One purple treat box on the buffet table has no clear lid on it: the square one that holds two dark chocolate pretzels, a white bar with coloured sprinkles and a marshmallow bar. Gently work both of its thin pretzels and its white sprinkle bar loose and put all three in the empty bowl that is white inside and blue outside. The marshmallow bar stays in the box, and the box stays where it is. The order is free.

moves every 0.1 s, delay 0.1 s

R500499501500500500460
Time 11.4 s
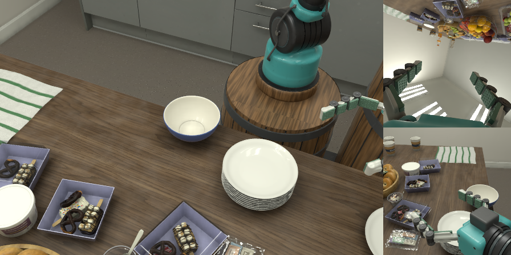C547 R562618352407514467533500406116

R497500501500501499460
R493502500499502498460
R484505500498505495500
R473508501497508491460
R464511501496511488460
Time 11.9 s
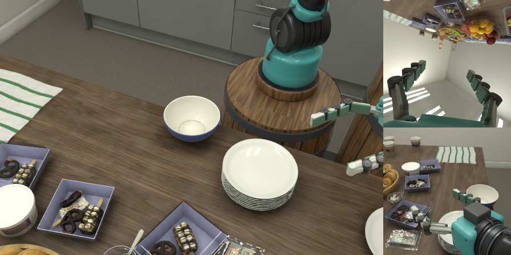C547 R556620352406519472528497404096

R457513501495513486472
R454515501495514485500
R453515501495514484500
R453515500495514484500
R453515500495514484500
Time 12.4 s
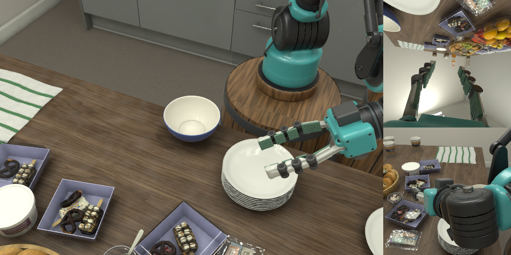C547 R531628351410544493499484401061

R454514501495513484500
R454514501494513485500
R454514501494514485500
R454515500495514485500
R454514500495514485500
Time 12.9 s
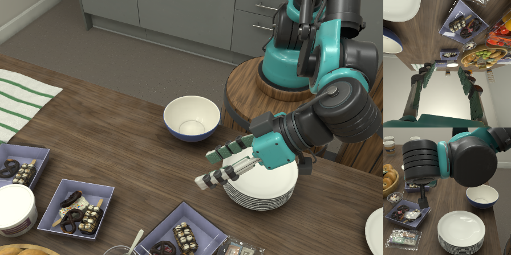C547 R505637351428569510467480408061

R454514500495514485500
R454514501495514485500
R454514501494513485500
R454514500494513485500
R454514500495514485500
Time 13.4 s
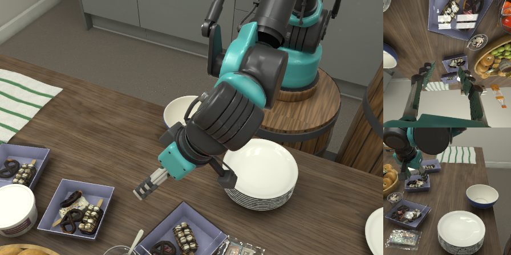C547 R478646350456588519439486422061

R454513500495514485500
R455513500495514485500
R455514500495514485500
R455515500494514485500
R456517500494514485500
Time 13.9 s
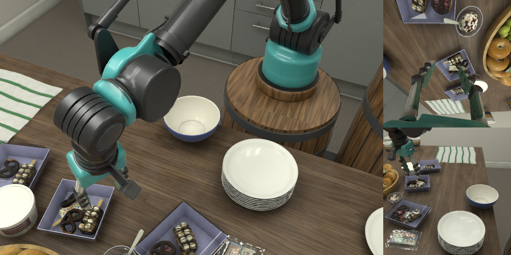C547 R450656349494598517416504445061

R457520500495514485500
R462522500495513486500
R469522500495511488500
R479517500497508491500
R488511501498506495500
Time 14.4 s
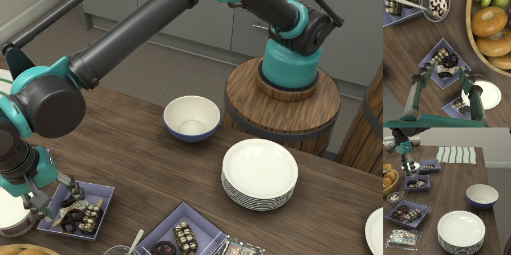C547 R431667349520598508410522463061

R495505501499503498500
R499500501
R501498500500500500500
R501498500
hold
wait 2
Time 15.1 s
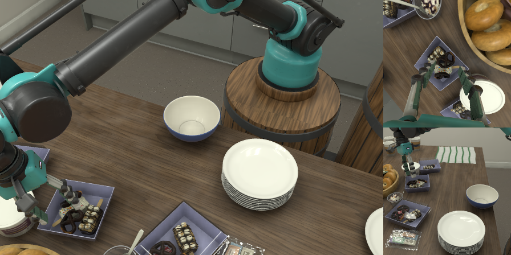C547 R429669349524597506409525466061

R502497500
hold
hold
R501498500
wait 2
R504503502500502501500
R506508502500503501500
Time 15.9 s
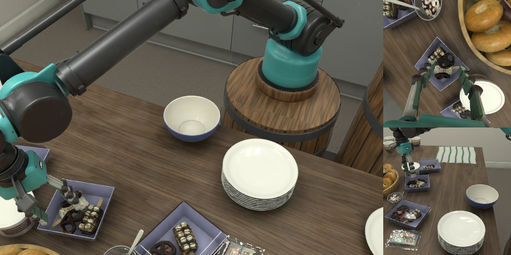C547 R429669349524597506409525467061

R507513502500502501500
R507516502
R506514502
R504510501500501500500
R502505501
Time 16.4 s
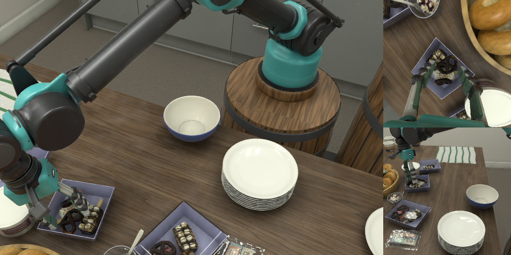C547 R432677350523597505408524469061

R501501501
hold
R501498500500500500490
hold
hold
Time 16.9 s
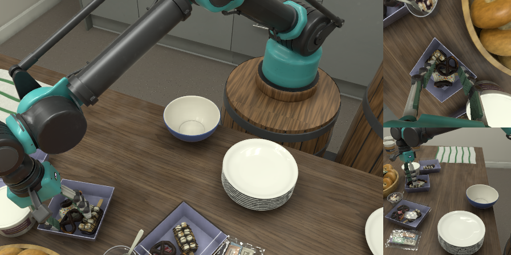C547 R433679350523597505408524470061

hold
hold
R501499501
hold
hold
R501495501
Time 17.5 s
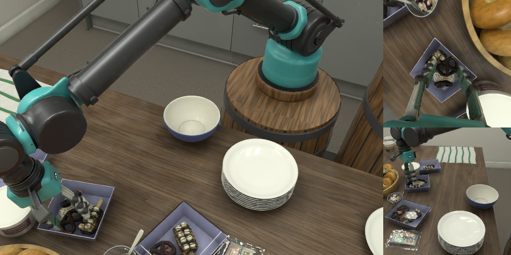C547 R433679350523597505408524470053

R500492501
R500489501
R501486501
R504483503
R505482504
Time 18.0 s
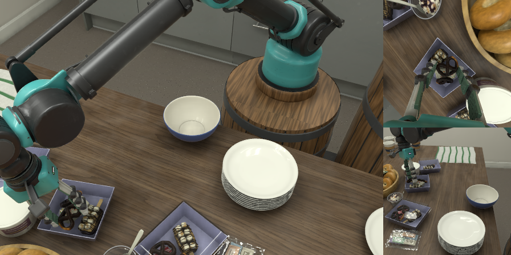C547 R433674350523597505408524470053

R504484504
R503489503
hold
hold
R501498500
hold
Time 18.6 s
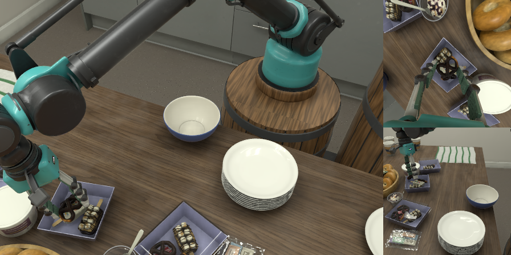C547 R434669351523597505408524470053

R502498501
R504498505500499502500
R508497509499498505500
R516494516497497508500
R524493524495496511500
R530492532494495515500
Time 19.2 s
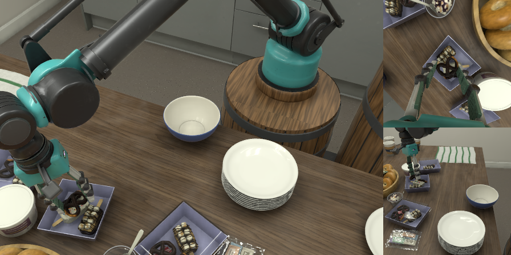C547 R437668355517599504407517467053

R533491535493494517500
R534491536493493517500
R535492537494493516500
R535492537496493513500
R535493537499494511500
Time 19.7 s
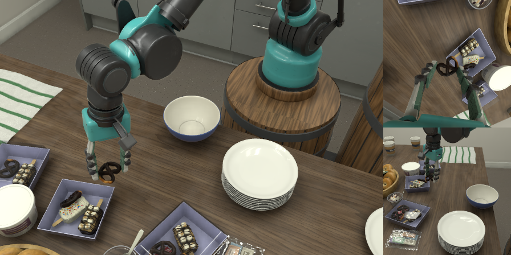C547 R455664374487599490412484456053

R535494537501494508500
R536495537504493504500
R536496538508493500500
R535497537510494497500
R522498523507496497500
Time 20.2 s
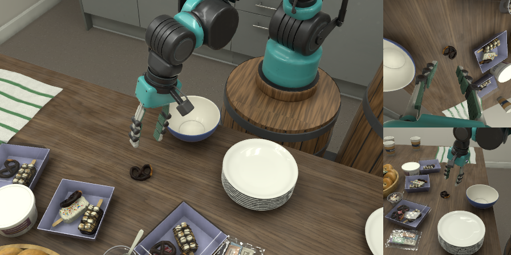C547 R476662398476597493421477443051

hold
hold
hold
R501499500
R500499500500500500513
